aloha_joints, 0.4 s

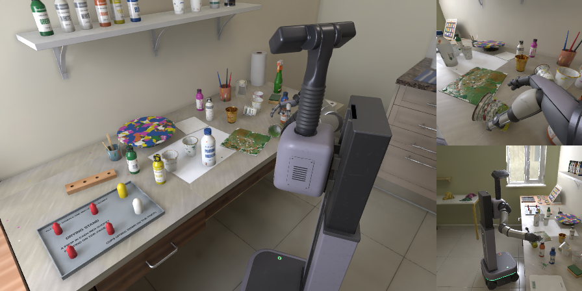R joints 124 128 80 68 -59 -95 -25, 191 -554 92, 16 70 -69, 97 -23 0, 79, tips 13 -6 104, 20 85 105, 6 85 105, -8 34 55. Torso joints 658. Base. Camera 45 782 784, 29 -78 -55, -94 -34 -2
[2.159, 2.242, 1.390, 1.179, -1.026, -1.657, -0.431, 0.98, 0.013, -0.006, 0.104, 0.020, 0.085, 0.105, 0.006, 0.085, 0.105, -0.008, 0.034, 0.055, 0.658, 0.000, 0.000, 0.000]

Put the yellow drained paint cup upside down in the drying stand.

[2.224, 2.271, 1.250, 1.153, -1.038, -1.601, -0.525, 0.97, 0.013, -0.007, 0.105, 0.020, 0.085, 0.105, 0.005, 0.085, 0.105, -0.008, 0.034, 0.055, 0.658, 0.000, 0.000, 0.000]
